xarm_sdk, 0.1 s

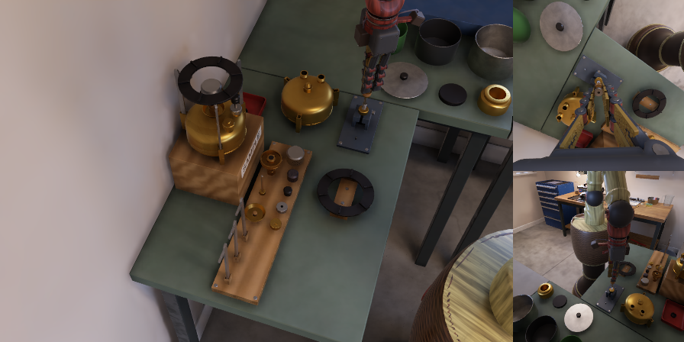R 578 -228 157, 0 0 -100, -86 50 0, 16. Camera 83 616 1162, 41 -40 -82, -71 -70 -2
arm.set_servo_cartesian([578.0, -227.8, 156.8, 179.7, -0.1, -120.2])
arm.set_gripper_position(102)

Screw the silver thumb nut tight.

arm.set_servo_cartesian([578.4, -228.0, 157.1, 179.9, -0.1, -148.7])
arm.set_gripper_position(73)
